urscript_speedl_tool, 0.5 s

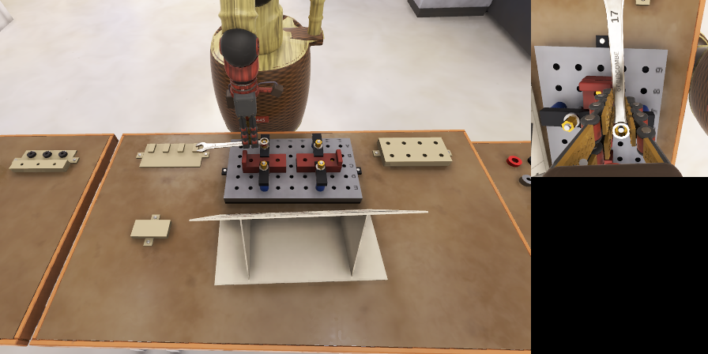R -67 598 571, 0 100 -3, -5 3 100, 15. Base. Camera 709, -3 81 59, 100 4 0

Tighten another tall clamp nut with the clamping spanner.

speedl(in_tool([-0.001, 0.014, 0.000, 0.00, 0.00, 0.38]), a=5)
rq_move(254)
set_base([0.000, 0.000, 0.000])
